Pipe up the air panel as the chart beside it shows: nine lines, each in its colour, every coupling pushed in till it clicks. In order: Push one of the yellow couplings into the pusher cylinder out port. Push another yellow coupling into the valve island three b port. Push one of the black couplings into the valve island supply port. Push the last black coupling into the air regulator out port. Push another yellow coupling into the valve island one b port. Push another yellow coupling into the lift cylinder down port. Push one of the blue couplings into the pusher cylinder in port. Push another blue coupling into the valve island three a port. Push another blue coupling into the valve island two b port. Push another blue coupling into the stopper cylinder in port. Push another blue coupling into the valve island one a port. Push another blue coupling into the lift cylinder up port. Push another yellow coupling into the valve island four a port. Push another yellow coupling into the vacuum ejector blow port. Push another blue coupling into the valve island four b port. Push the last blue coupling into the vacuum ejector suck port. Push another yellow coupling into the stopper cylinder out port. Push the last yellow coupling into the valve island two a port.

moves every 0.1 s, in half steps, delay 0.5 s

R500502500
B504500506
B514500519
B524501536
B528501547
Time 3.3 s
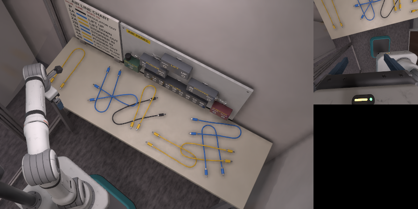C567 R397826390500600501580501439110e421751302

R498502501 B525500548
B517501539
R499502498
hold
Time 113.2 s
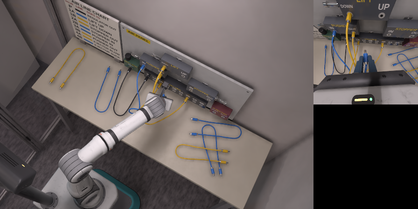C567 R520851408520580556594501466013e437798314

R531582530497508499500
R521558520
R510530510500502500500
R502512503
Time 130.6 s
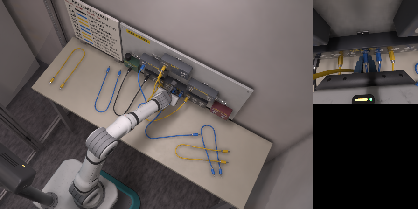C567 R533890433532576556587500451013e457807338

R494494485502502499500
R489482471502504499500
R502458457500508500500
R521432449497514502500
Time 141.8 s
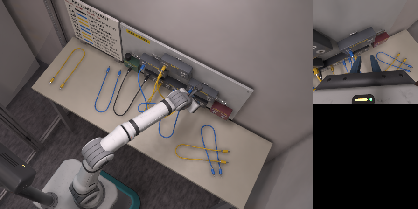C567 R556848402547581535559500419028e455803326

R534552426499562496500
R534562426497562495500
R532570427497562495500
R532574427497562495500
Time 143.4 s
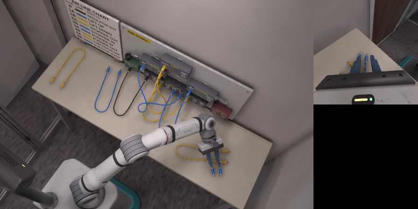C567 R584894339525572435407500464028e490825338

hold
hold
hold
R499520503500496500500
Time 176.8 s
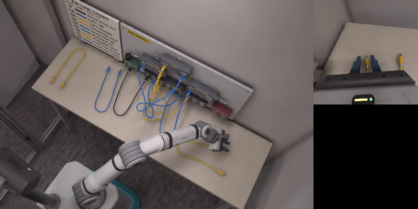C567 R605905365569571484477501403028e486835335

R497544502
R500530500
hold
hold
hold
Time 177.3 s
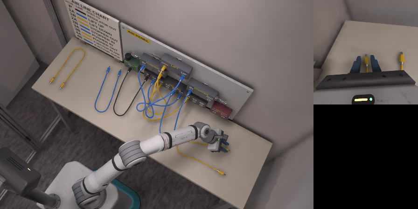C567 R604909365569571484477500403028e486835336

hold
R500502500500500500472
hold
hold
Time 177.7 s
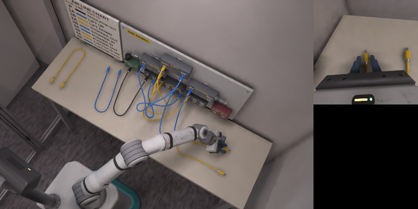C567 R604915365569571484477500403028e488837337

hold
hold
hold
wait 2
R499480498
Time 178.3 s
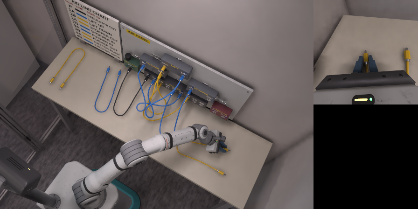C567 R604915365569571484477500403015e488837337

R499454498
R499420498500496500500
R501398497501490502500
R499382496501482504500
R500374493501476504500
R497372495501470504500
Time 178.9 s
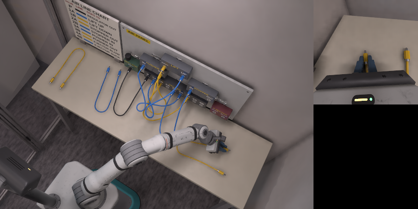C567 R604914365569571484477500403013e487836336

R486380500501466504500
R453422520499454503500
R419468544500442500500
R402506566501438497500
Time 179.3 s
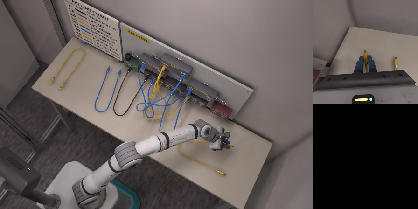C567 R604893364569572489485500401013e482831332

R401528578502440499500
R407544587501444502500
R413548589501448502500
R421556594500450500500
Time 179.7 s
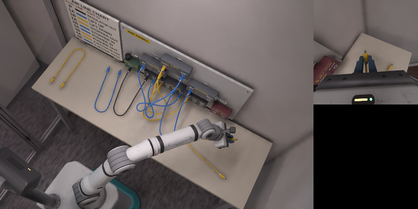C567 R599869365567574508512500401013e474825326

R428560596500454500500
R433560593499458503500
R440554585501462502500
R453544566500470500500
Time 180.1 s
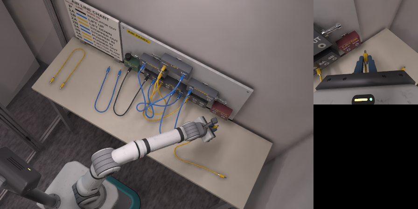C567 R579872381559572536552500415013e461818322

R466532546500478500500
R483520524
hold
R498504501
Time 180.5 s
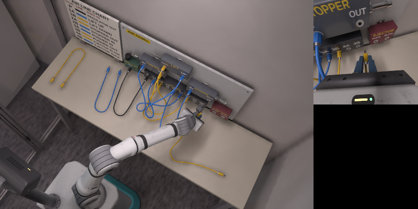C567 R562884404542572555580500440013e461819326

hold
hold
hold
R501502502
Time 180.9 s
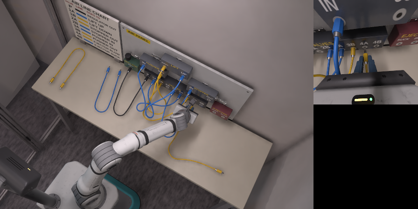C567 R556889412534572560587500451013e462820329

R505502507502498499500
R507504510
R507504510
R505502511
R505502511
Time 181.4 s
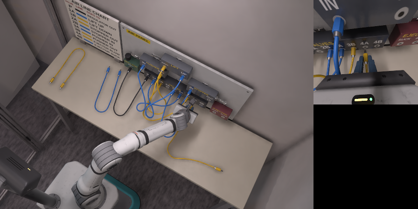C567 R556889412534572560587500451013e462820329

R505502511
R505502511500500500500
R506504513
R507504514
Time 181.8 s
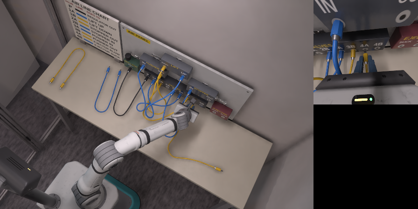C567 R557890414534571561587500451013e463821330

R507504517
R507504517
R509504520
R510504522
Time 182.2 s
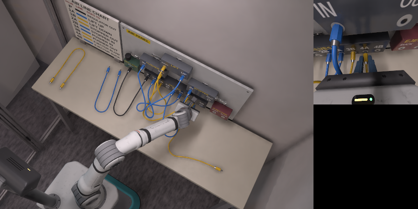C567 R558889416534571561587500452013e464822331

R510504522
hold
R505502511
R502502506
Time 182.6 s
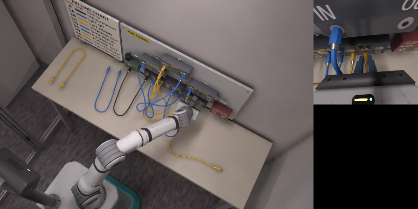C567 R559889417534572561588500452013e465822332

hold
hold
R500502500500500500500
hold
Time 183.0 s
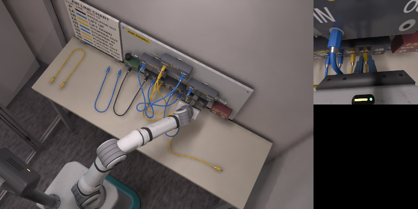C567 R559890417534572561588500452013e466823332

hold
hold
hold
hold
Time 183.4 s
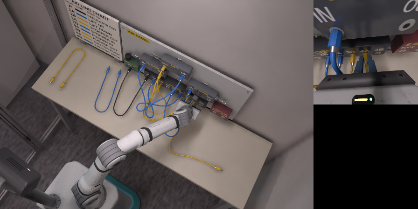C567 R559890417534571561588500452013e466822332

hold
hold
hold
R500502500500500500515
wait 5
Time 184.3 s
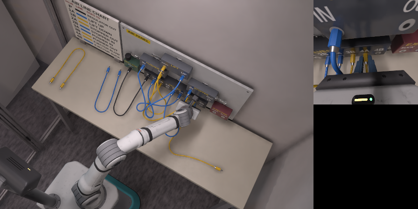C567 R559890417534571562588500452013e466822332

R497500495
R490492482498502501500
R496474466498506501500
R517450454497514502500
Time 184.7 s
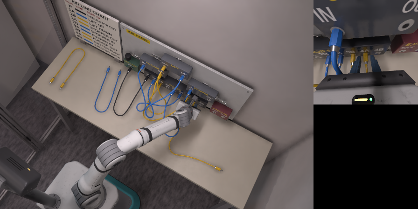C567 R559889417534571562588500452028e465822332

R542436449493524505500
R563436444492534506500
R569458431492544506500
R559488410493554505500
R548510397495560503500
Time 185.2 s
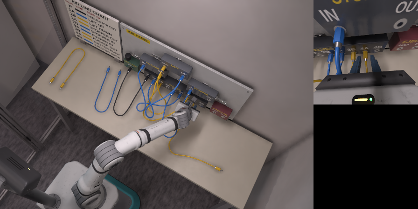C567 R558886414535571561587500451028e463821329

R543518390497562502500
R543524390498562504500
R543524390498560504500
R542530393496560505500
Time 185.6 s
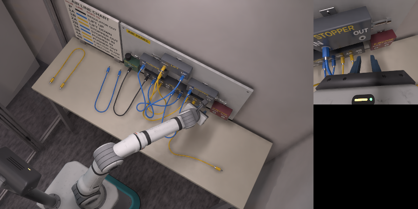C567 R570874401545576548573500431028e463820327

R539540395497562507500
R538554401499562506500
R535566403501560504500
R530578416501554504500
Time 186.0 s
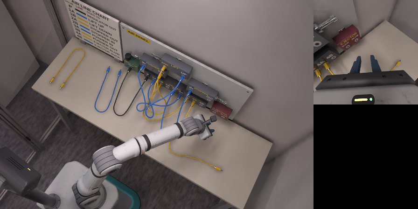C567 R579876378558578523535501407028e463820324

R523584431499546503500
R516576453499532503500
R506562477499516503500
R500542493
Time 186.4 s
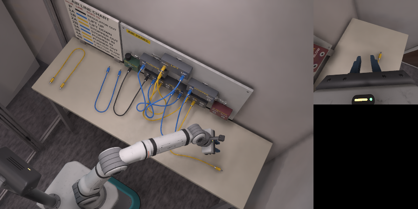C567 R588884355559581495491500400028e469822324

hold
hold
hold
hold
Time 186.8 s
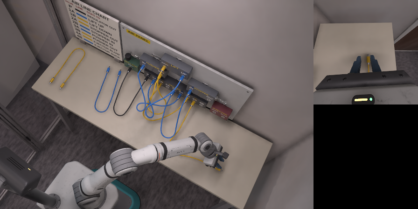C567 R594900340552582477459500409028e479827325

hold
R496522501499500498500
R491540501
R494548502
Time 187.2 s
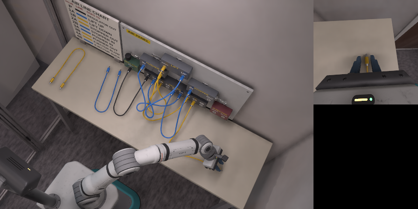C567 R594905339551582476457500410028e481828325

R498544501
R500528500
hold
hold
hold
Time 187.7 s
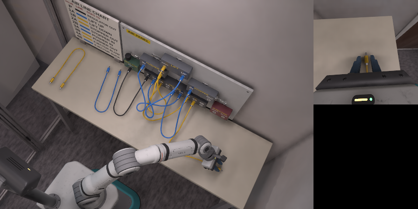C567 R593909339552582475457500410028e481829326

R500502500
hold
hold
R500502500500502500472
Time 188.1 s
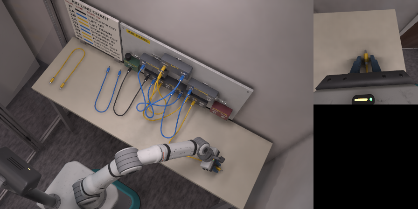C567 R593915340552582475457500410028e483830326

hold
hold
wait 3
R500492500
R500474500
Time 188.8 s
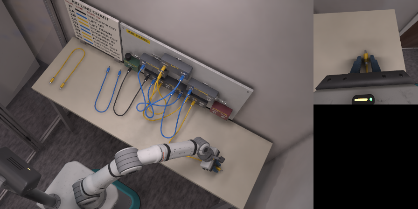C567 R593915340551582475456500410023e483830326

R498448508500492500500
R498426521502482499500
R497424538500468500500
R497440558501452502500
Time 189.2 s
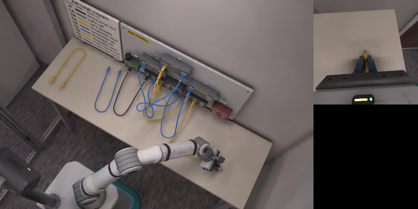C567 R593915340551582475456500410013e483830326

R497458570501442502500
R497466573501440502500
R498474574501440502500
R501480575500440500500
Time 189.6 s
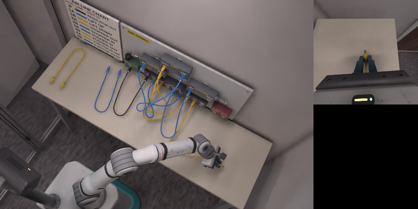C567 R592902343554582480465500406013e479827325

R500486573500440500500
R499492572503440501500
R500498570501438502500
R502502569501438502500
